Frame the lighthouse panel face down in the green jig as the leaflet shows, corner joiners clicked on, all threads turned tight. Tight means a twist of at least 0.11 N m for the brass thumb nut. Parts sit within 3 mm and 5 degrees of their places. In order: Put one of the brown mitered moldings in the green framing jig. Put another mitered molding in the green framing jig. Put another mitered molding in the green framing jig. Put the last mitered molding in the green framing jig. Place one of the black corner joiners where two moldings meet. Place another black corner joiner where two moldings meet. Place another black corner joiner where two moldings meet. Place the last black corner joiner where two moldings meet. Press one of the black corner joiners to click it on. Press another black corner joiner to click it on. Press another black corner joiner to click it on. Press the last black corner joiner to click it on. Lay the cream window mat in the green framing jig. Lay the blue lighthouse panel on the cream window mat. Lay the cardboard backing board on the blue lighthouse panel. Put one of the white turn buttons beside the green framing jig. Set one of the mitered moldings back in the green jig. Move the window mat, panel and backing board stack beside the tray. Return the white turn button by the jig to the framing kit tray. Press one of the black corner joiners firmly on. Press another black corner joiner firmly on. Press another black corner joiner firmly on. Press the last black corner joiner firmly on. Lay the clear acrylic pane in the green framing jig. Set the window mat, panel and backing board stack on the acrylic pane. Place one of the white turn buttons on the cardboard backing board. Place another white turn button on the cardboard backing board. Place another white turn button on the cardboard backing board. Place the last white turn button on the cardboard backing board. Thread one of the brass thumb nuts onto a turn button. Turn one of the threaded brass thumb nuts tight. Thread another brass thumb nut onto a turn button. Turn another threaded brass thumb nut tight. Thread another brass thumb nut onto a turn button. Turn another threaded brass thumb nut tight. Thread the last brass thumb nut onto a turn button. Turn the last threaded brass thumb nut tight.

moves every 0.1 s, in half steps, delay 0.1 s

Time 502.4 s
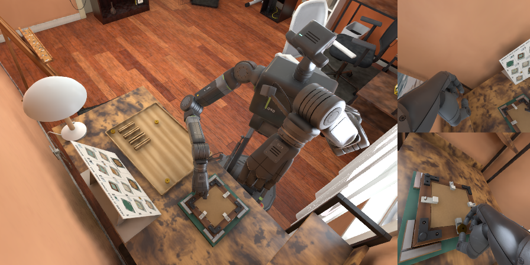C554 R524776360500600501500501400010t517529607i518564608m506544569r490541562l478540556e509737460 L540634312500600500575500566006t517468606i518438608m506457574r490459566l478461559e615636347

R503500503499616502500
R504500501499616502500
R504500501500600500500t501502499i500497499
R503498500502560501500t500501500i500499500
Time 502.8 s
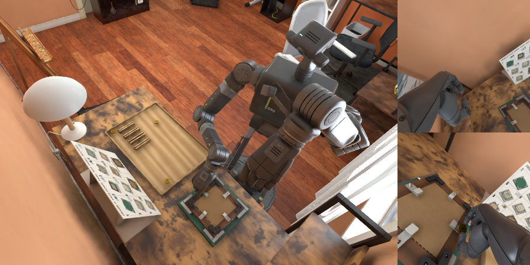C554 R525776361501600500430500429010t517529607i518564608m506544569r490541562l478540556e525749455 L541634312500600500575500566006t517468606i518438608m506457574r490459566l478461559e615636347

R501498498502506501500t500499500i500501500
R501498498500448503500t500498500i500502500e452480530
R501498498499408502500t501497500i500503500
R498496499499390502500t500497500i500503500
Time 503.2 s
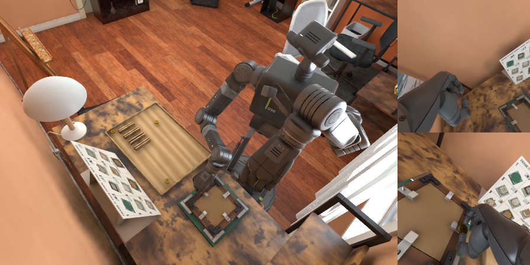C554 R525776360500600501442500418013t516527607i518566608m506544569r490541562l478540556e524748455 L541634312500600500575500566006t517468606i518438608m506457574r490459566l478461559e615636347

R501494498500386500500t500497500i500503500
R501496498500384500500t500499500m500500503r500500502l500500501
R503496497498384499500i499501500m500500504l500499503
R501496498498388499500r500500502
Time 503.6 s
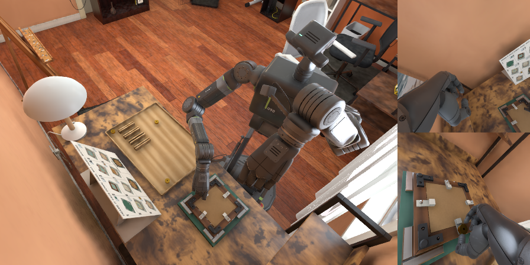C554 R525776360499600501517502401016t516525607i518569608m506543572r490541563l478540557e508736459 L540634312500600500575500566006t517468606i518438608m506457574r490459566l478461559e615636347

R501494498498390499500m500500502r500500502
R503496497498388499500l501500501e487470436
R505496497498386499500t501504500i501496500m500500501r500499502
R507496498500386497500t501505500i501495500
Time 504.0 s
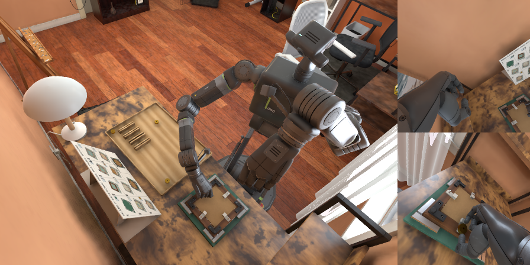C554 R525776360499600500581501441015t517526607i517568608m506543574r490541565l479539559e504729448 L540634312500600500575500566006t517468606i518438608m506457574r490459566l478461559e615636347

R506494500500398497500i501495500
R506496500500436500500
R503500500500476500500t500501498i500497498r500500499
Ri500497498m500500498r500501498l500500498
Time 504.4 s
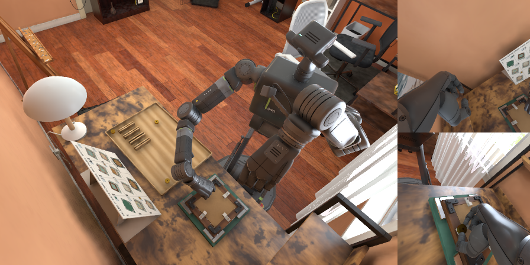C554 R525776360500600500599500484010t518528607i518564608m506543574r490540566l479539559e506726436 L540634312500600500575500566006t517468606i518438608m506457574r490459566l478461559e615636347

Rt499503498i500496498m500500497r500500497
Rm500500497r500500497l500500498
Rt500504499m500500498l500500498
Ri501495498m500500498r500501498
R502500501502530501500t500504498i501494498m500500498r500501498l501501498
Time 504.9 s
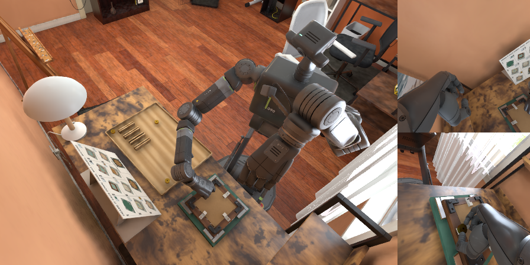C554 R525776360501600500599499484010t518529606i518564608m506543570r490540562l478540556e506726436 L540634312500600500575500566006t517468606i518438608m506457574r490459566l478461559e615636347

R502500501502574501500
R500500503500604500500t500506497i501493497m500501498r500501498l500501498
R500500503498614499500
R500500503498614499500t500507497i501491497m500500498r500501498
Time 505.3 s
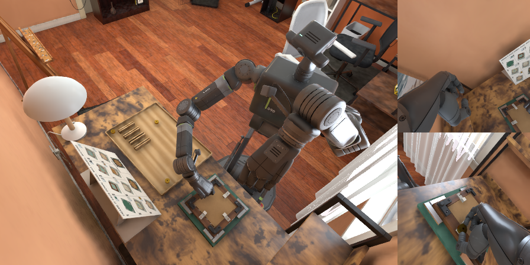C554 R525776360500600501579501438010t517529606i518564607m506544568r490541560l478541554e504730451 L540634312500600500575500566006t517468606i518438608m506457574r490459566l478461559e615636347

R502498501498612499500e529546565
R503500503500610500500t501508496i502490496m500500498r500500498l500500499
R503500503500612500500e561564524
R503500503499614502500
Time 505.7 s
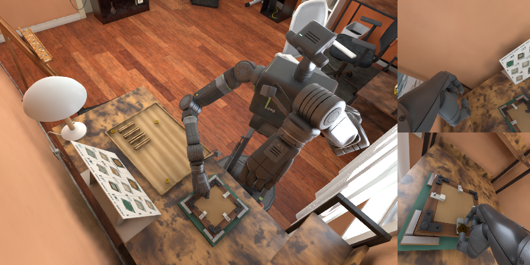C554 R525776360500600501514501401010t517529607i518564608m506544566r490542558l478541553e511739460 L540634312500600500575500566006t517468606i518438608m506457574r490459566l478461559e615636347

R503500503499616502500t501510496i502489495m500501498r500501499l501501499
R503500503500616500500
R504500501500618500500r500501499l500500499
R504498501502590501500t501505498i501495498
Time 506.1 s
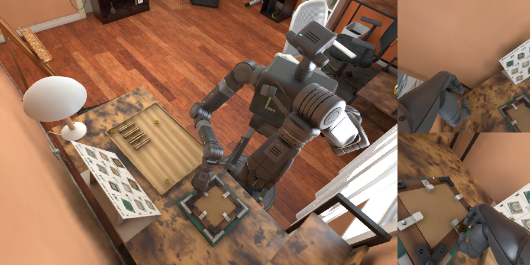C554 R525776361501600500448500415010t517529607i518564608m506545564r490543557l479542552e524749457 L540634312500600500575500566006t517468606i518438608m506457574r490459566l478461559e615636347

R503498500500546503500t501500500i499500500m500499501r500499500l500500501
R501498498500486503500t501499500i500501500l500500501
R501498498500432500500t501498500i500502500e440476541
R500498500500398500500t500497500i500503500
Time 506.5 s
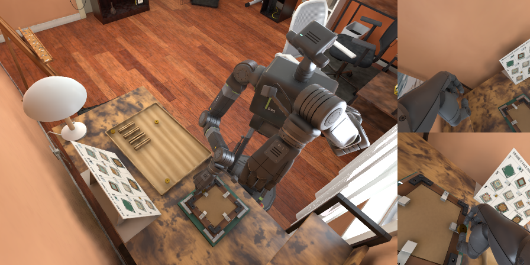C554 R525776361500600500422500437010t516529607i518564608m506544564r490542557l478541552e532752451 L541634312500600500575500566006t517468606i518438608m506457574r490459566l478461559e615636348

R500496500500386500500t499496500i499504500
R501496498500384500500m500500501r500500501
R503496497498386499500t500499500m500500505r500499504l500500502
R503496497498386499500m500500506l501498505
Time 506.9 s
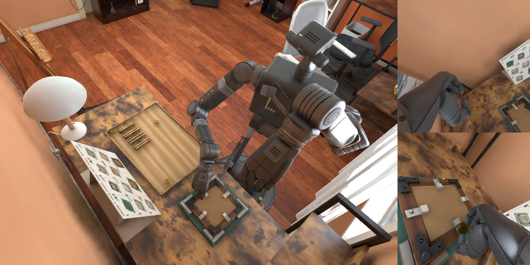C554 R525776360499600502484501401016t516525607i517568608m506544565r490542557l478541553e515743459 L540634312500600500575500566006t517468606i518438608m506457574r490459566l478461559e615636347

R501494498498386499500m500500506
R501494498498384499500m500500505r500500502l500500502
R504496498498386499500t501501500i500499500r500499505l500500503
R505496497498384499500t501505500i501494500
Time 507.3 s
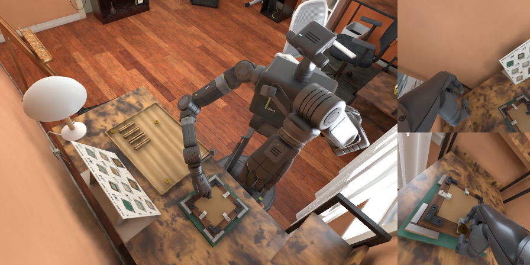C554 R525776360499600501558502419017t516525607i517569608m506544572r490541562l478540557e505732454 L540634312500600500575500566006t517468606i518438608m506457574r490459566l478461559e615636347

R507496498500386497500l501499502
R506496500500412497500i500494500
R504498501500454500500t500499499i500499499
Rt500502498i501496497m500500499r500501499l500500499
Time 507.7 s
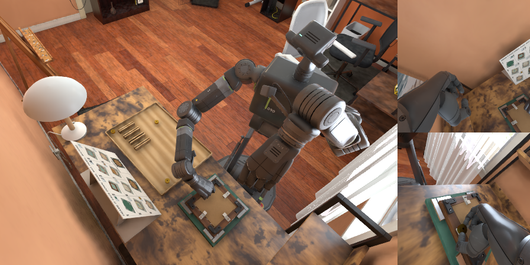C554 R525776359500600500598500483010t518528607i517563609m506544574r490540566l479539560e506726436 L540634312500600500575500566006t517468606i518438608m506457574r490459566l478461559e615636347

Rt499502498m500500498r500501498l500500498
Rt500503499m500500497r500500497l500500497
Rt500503499i501495499m500500497r500500497
Rt500504499m500500497l500501498
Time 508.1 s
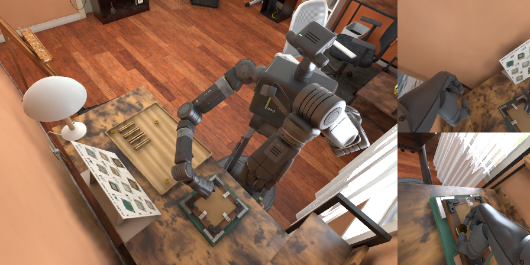C554 R525776360500600500599500485010t518528606i518563607m506544572r490540564l479539558e506726436 L540634312500600500575500566006t517468606i518438608m506457574r490459566l478461559e615636347

R502500501500510500500t500504498i501494498r499501498l500501498
R502500501500548500500
R499500502500588500500t500505497i501493497m500500498r500501498l500501498
R499500502500608500500
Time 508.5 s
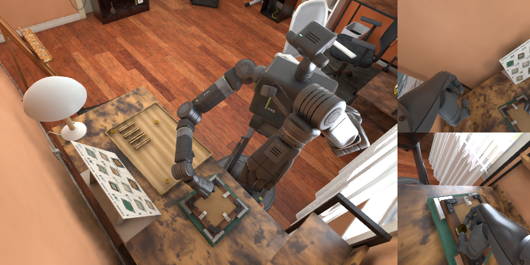C554 R525776360500600500596500472010t518529607i518563608m506544569r490541561l478540555e505727439 L541634312500600500575500566006t517468606i518438608m506457574r490459566l478461559e615636347

R500500503498612499500
R500500503498614499500t500507497i501491496m500500498r500500498l501500499e511530576
R502500504498612499500
R503500503498612499500t501508496i501490495m500500498r500501498l500500499
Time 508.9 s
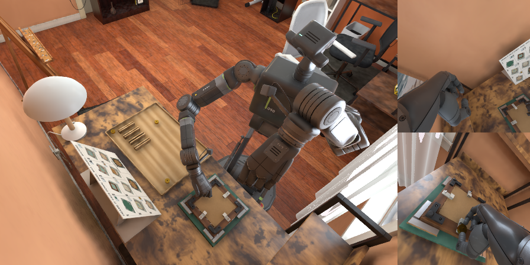C554 R525776360500600501551501414010t517529607i518563608m506544567r490542559l478541554e505732456 L540634312500600500575500566006t517468606i518438608m506457574r490459566l478461559e615636347

R503500503500614500500
R503500503500616500500t501509496i502489495m500501498l500501499
R503500503499616502500
R503500503499616502500t501510495r499501498l500501499
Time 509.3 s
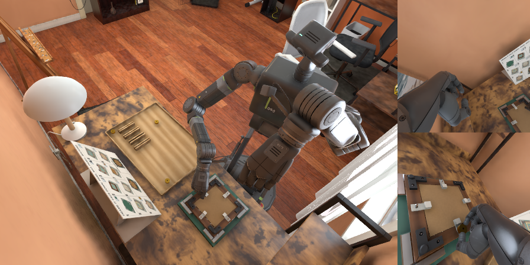C554 R525776361501600501467501405010t517529607i518563608m507545564r490542558l478541552e518745458 L540634312500600500575500566006t517468606i518438608m506457574r490459566l478461559e615636347

R504500501499610502500t501507497i501491496r500500499l500500499
R503498500502574501500t500503499i500497499l500499500
R503496500502524501500t501499500i500501500r500500501l500500501
R500496500502466501500t501498500i500501500r500500501l500500501
